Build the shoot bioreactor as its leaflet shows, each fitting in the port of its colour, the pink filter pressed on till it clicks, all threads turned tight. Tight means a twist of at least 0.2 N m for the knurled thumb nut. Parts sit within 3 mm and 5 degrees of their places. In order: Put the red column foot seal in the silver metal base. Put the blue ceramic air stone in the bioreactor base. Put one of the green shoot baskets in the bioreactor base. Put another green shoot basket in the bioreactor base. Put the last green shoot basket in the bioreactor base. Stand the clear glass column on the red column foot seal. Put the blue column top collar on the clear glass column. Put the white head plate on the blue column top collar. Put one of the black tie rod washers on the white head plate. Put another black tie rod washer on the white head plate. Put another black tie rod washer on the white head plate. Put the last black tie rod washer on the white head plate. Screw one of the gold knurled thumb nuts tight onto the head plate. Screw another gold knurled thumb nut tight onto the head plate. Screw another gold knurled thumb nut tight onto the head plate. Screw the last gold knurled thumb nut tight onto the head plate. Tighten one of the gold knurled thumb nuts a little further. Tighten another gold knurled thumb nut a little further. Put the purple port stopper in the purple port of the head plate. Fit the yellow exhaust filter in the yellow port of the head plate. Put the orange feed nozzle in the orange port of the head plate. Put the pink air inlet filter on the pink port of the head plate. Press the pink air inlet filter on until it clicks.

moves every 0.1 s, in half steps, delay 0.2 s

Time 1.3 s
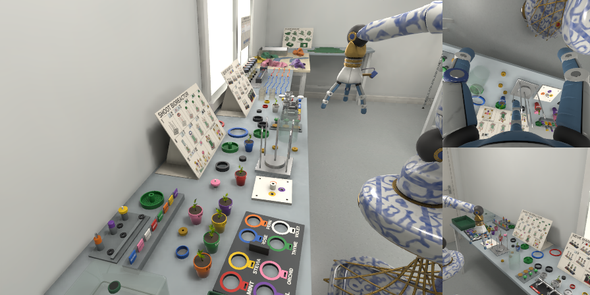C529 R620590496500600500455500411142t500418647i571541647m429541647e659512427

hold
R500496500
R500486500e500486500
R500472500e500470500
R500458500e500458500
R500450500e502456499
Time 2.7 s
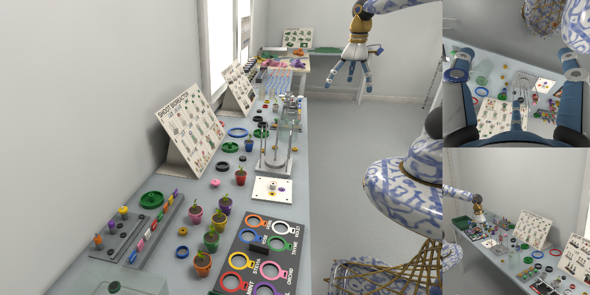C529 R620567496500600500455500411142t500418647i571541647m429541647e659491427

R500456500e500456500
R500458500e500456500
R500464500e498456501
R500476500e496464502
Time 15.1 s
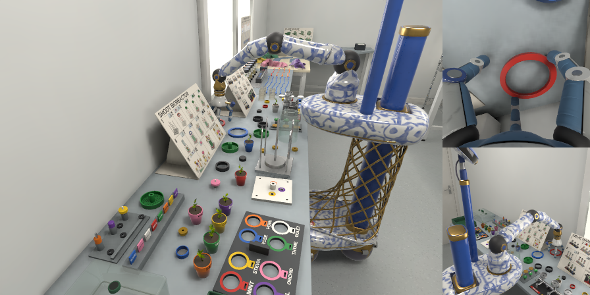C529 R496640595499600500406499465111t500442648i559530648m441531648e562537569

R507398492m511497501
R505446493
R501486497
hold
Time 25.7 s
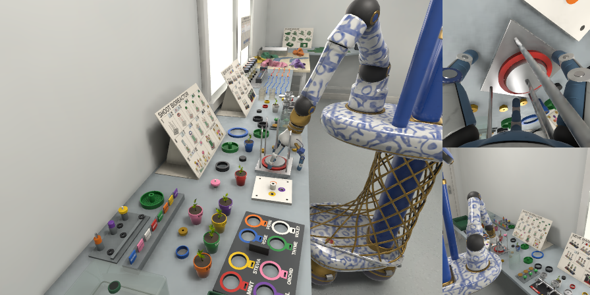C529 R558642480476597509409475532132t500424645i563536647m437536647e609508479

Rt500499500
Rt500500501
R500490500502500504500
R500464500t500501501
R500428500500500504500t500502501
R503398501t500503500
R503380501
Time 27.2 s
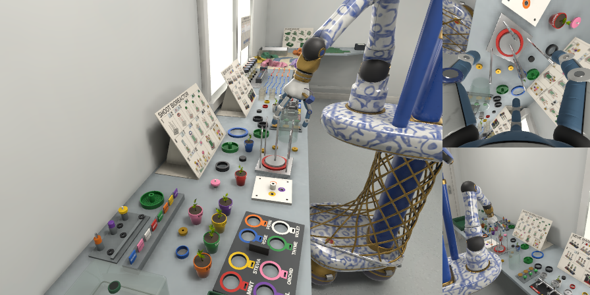C529 R556589478476597508405475519129t500427646i563536647m437536647e633484499

R439500481505426479500t500508500i490494500m510494500
R442502481503426480500t500505500i490494500m511494500
R445502482499428482500t500505500i490494500m511494500
R453502485499436485500t500506500i490494500m511494500
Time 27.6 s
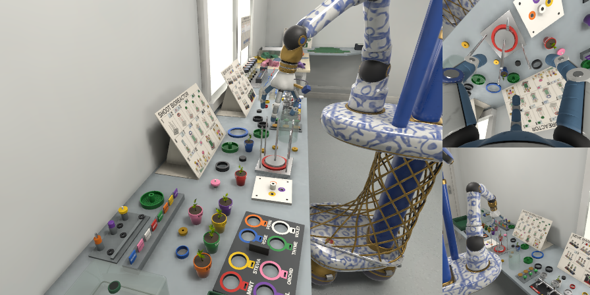C529 R545586474488599504406490468103t500439646i551529647m449529647e619491497

R464502488497450490500t500508500i490494500m510494500
R477500492497468495500t500509500i491495500m504497500e475520495
Rt500509500i496498500m504497500
Rt500509500i497498500m503498500
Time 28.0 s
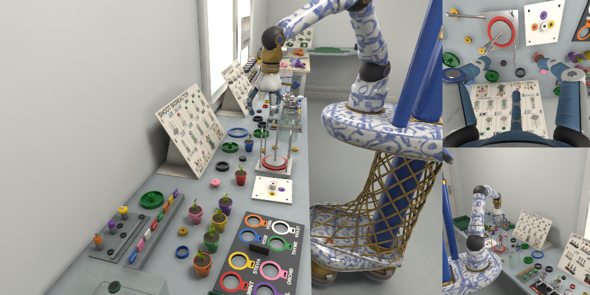C529 R536587471497600501426499433079t500447646i539522647m462522647e609497497

R501500502500500500500t500502500i495498499m505498499
Rt500512498i482490495m517490495
Rt500504500i499500500m501500500
Rt500508499i494496499m507496499
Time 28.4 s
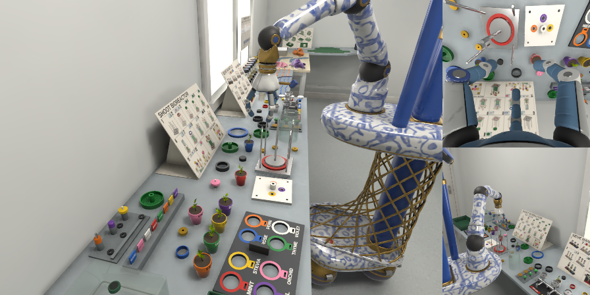C529 R536587471498600500428499430068t500455646i535520647m465520646e609497497

Rt500499501i509505502m492505502 B500503500
Ri506503501 B499507500
B499511500
R499500498 B499514500
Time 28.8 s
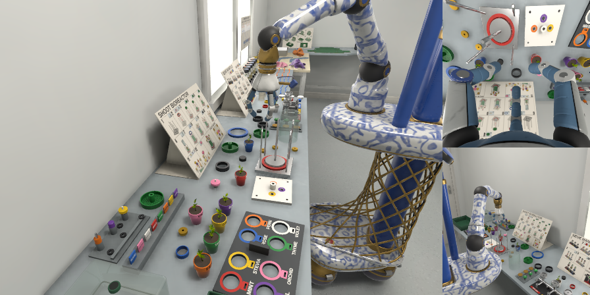C529 R535587470498600500428499430056t500462646i530517646m470518646e608497496

B499517500
B498521500
B498524500
B498527500
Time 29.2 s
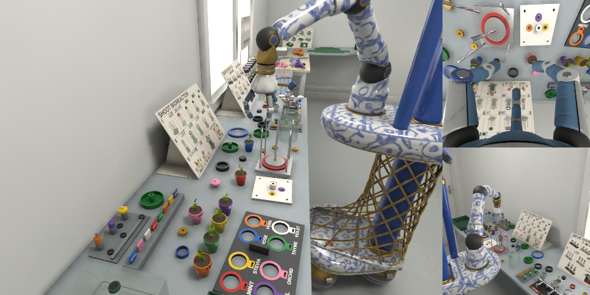C529 R533587465498600500428499431063t500461646i534520646m465520646e606497489

B498530501
B498533501
B497536500
B497538500
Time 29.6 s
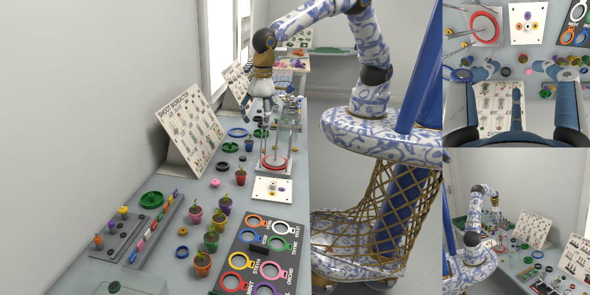C529 R528587454498600500428499430063t500461646i534520646m465520646e601497478

B497540500
B497542501
B496545500
B496546500
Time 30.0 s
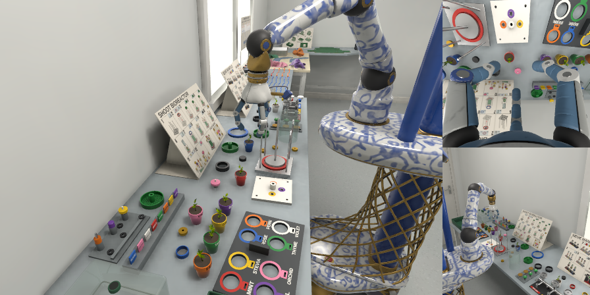C529 R522587439498600501428499430063t500461646i534520646m465520646e595497463

B496547500
B497548501
B497550500
B496550500
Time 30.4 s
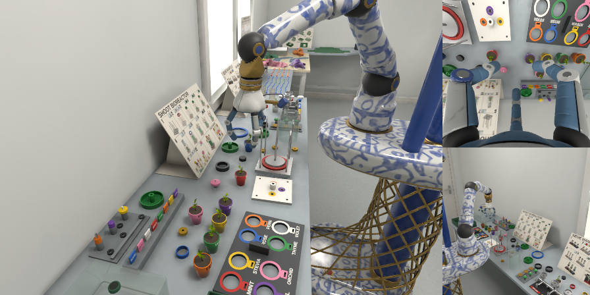C529 R515587421498600501428499430063t500461646i534520646m465520646e587497444

B496550500
B496550501
B496550501
B496550500
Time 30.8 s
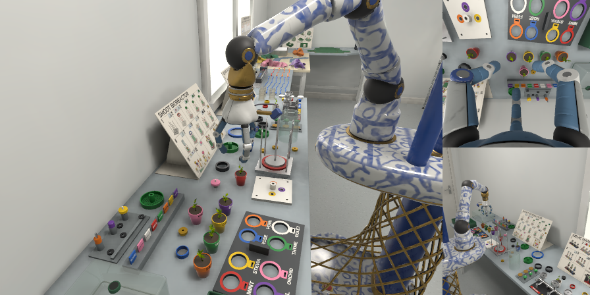C529 R507587401498600501428499430063t500461646i534520646m465520646e579497425

B496549500
B496548500
B497547501
B497546501
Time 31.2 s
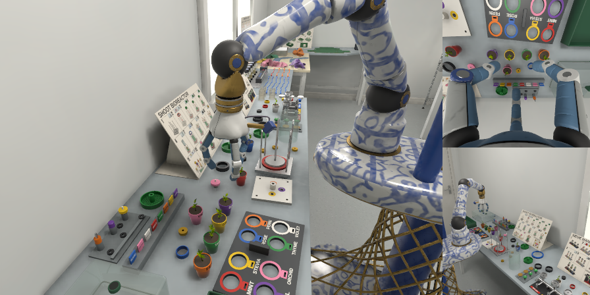C529 R500587382498600501428499430063t500461646i534520646m465520646e572497406

B497544500
B497542500
B497539500
B497537500
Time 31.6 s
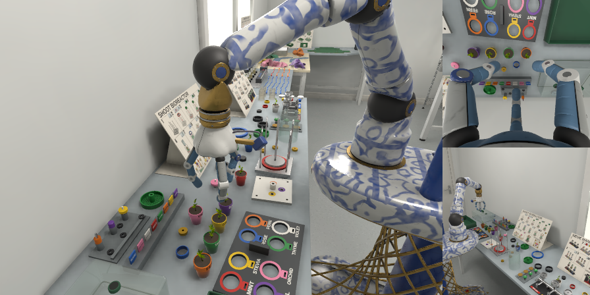C529 R492587364498600501428499430063t500461646i534520646m465520646e565497389

B497534500
B497532501
B498529501
B498526500
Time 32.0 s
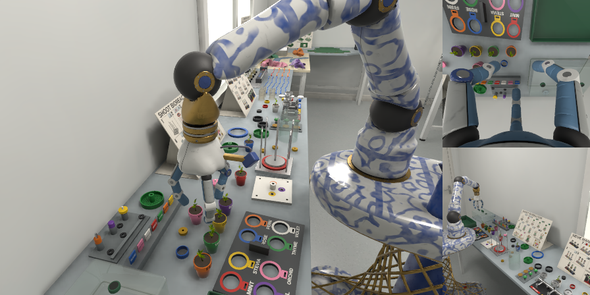C529 R487587350498600501429499430063t500461646i534520646m465520646e559497375

B498523500
B498520500
B499516500
B499512500
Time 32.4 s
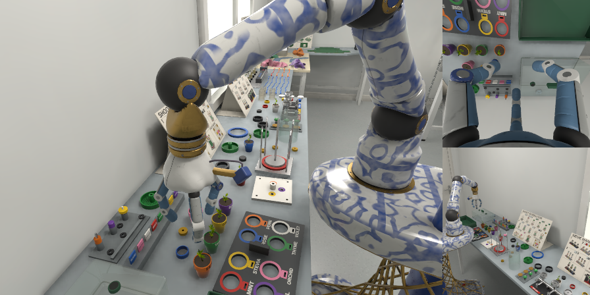C529 R483587340498600501429499430063t500461646i534520646m465520646e556497366

B500509500
B500505500
B501503500
B506507500
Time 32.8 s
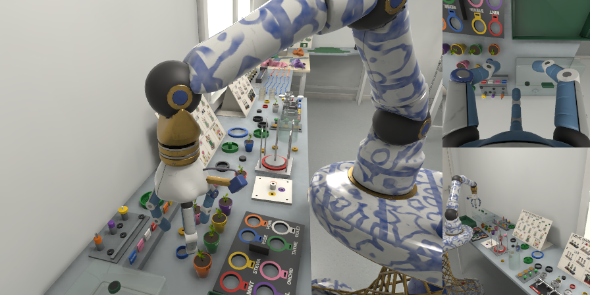C529 R481587336498600501429499430063t500461646i534520646m465520646e554497362

B515516500
B525527500
B533535500
B539541501
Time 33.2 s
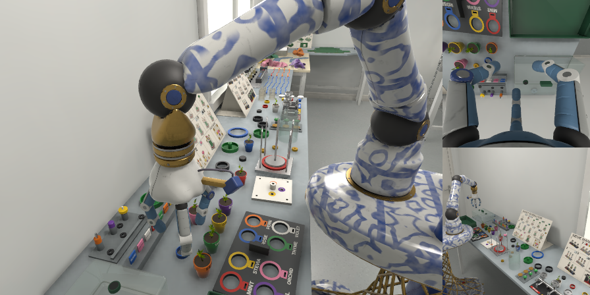C529 R476587334498600500429499430063t500461646i534520646m465520646e546497359

B542544501
B542544501
B540541500
B535536500
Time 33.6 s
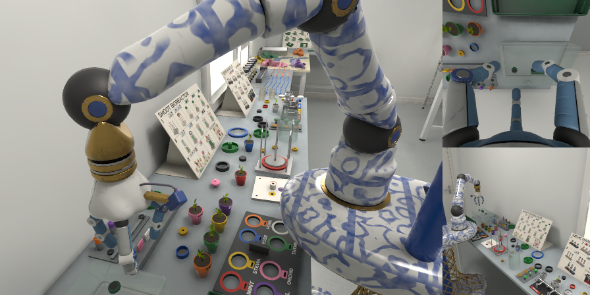C529 R454587325498600501429499430063t500461646i534520646m465520646e524497351

B527529500
B518520500
hold
hold
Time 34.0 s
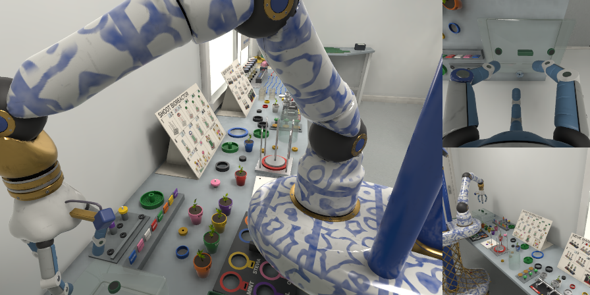C529 R436587319498600501429499430063t500461646i534520646m465520646e510497346

hold
hold
hold
hold
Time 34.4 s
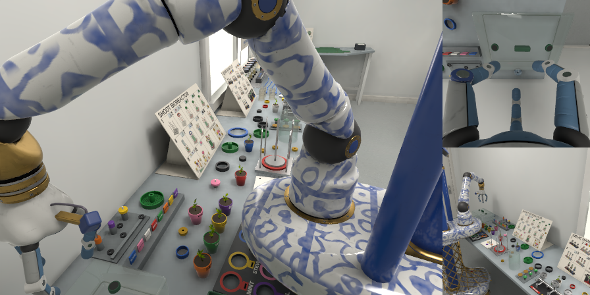C529 R434587318498600501429499430063t500461646i534520646m465520646e507497345

hold
R481524508
R459550517
R439576526499500498500
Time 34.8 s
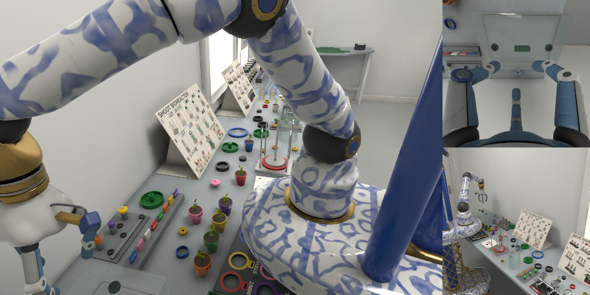C529 R434587318498600501429499430063t500461646i534520646m465520646e507497345

R428590530
R424596532499502498500
R427594533
R442578527
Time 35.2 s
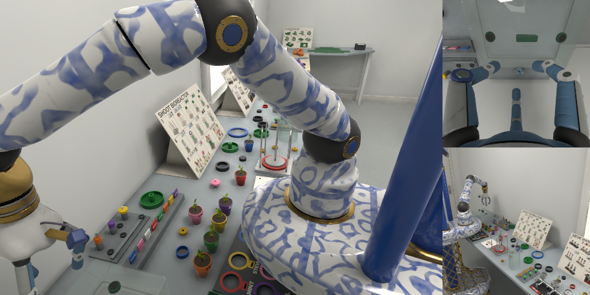C529 R421603323500600501429500430063t500461646i534520646m465520646e491513344

R459558517
R480530509
hold
hold
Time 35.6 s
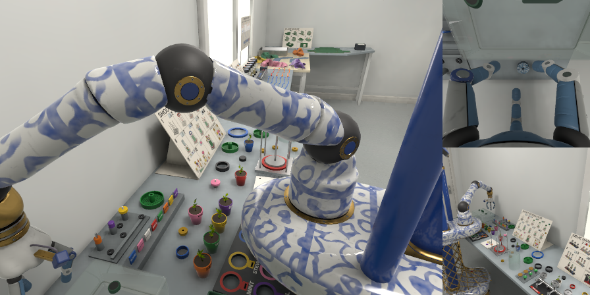C529 R411617328500600501428501430063t500461646i534520646m465520646e484524346

hold
R474504498500506504500t500501500i499500500m501499500
R452514496501510506500t500503499i495498499m504497499
R453544498501510506500t500501500i499500500m501499500
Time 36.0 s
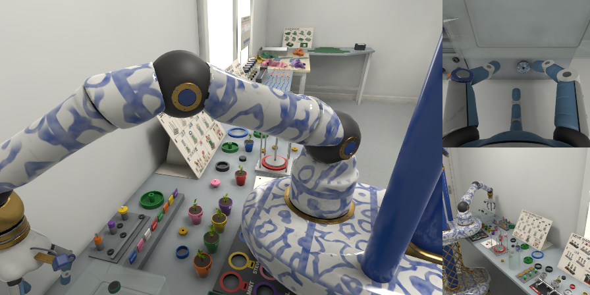C529 R410618328499600500428500431063t500461646i534520646m465520646e482526346

R470570498500508504500t500504499i495497499m505497499
R484572500500504504500t500499501i502501501m499501501
R495556498
R499530498
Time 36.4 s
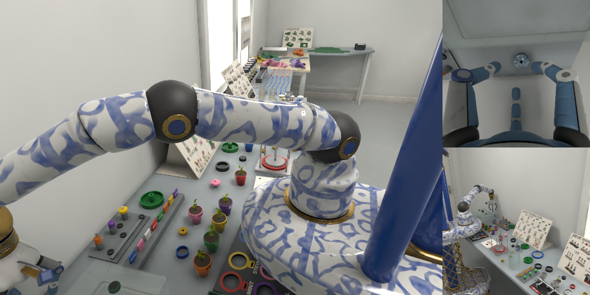C529 R401628328496600501423498436056t500464646i531518646m468518646e478540345

hold
hold
hold
hold
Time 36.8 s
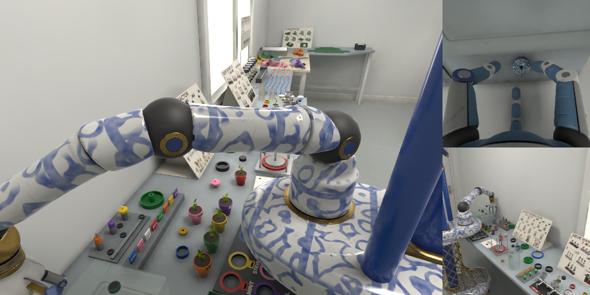C529 R401634327495600501424497436061t500462647i533520647m467519647e477542345

R501520502
R503538501
R503546501500502500500
R500540500
R500532500
